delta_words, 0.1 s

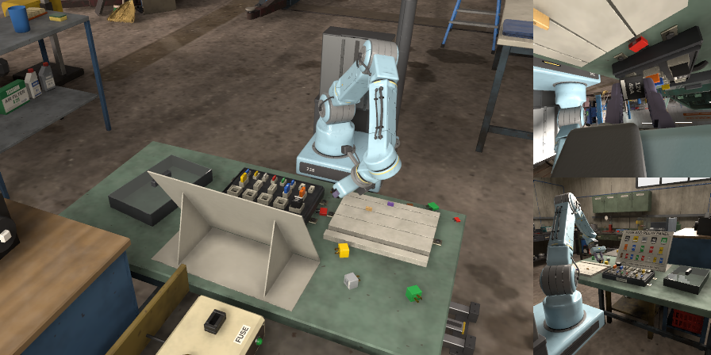R 223 850 1206, -40 80 45, -75 1 -67, 27. Base. Camera 941, 0 56 83, 100 1 0

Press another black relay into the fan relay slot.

R left 31 up 19 away 9 tipnear 6 ccw 3 tipright 6 close 27 B500500500
